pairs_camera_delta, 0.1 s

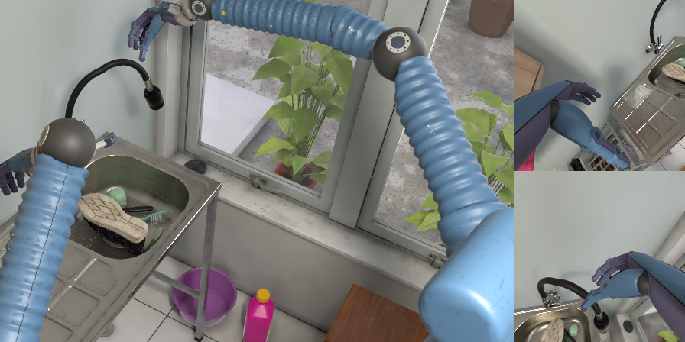R -299 -308 1746, -57 75 33, -50 -64 58, 41, tips 15 13 144, 23 70 142, 6 70 142, -10 71 137. L -398 57 1283, -11 72 69, 82 46 -34, 116, tips 15 27 139, 23 -111 142, 6 -111 142, -11 -111 137. Camera 2235, 11 -72 -69

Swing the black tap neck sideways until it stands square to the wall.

R: position x=-20 y=+18 z=+12 rotation rx=-0.1 ry=-0.4 rz=+0.9 grip=+1 thumb thumb_x=+0 thumb_y=+0 thumb_z=+0 index index_x=+0 index_y=+0 index_z=+0 middle middle_x=+0 middle_y=+0 middle_z=+0 ring ring_x=+0 ring_y=+0 ring_z=+0 | L: position x=-1 y=+0 z=+0 rotation rx=+0.1 ry=+0.0 rz=+0.0
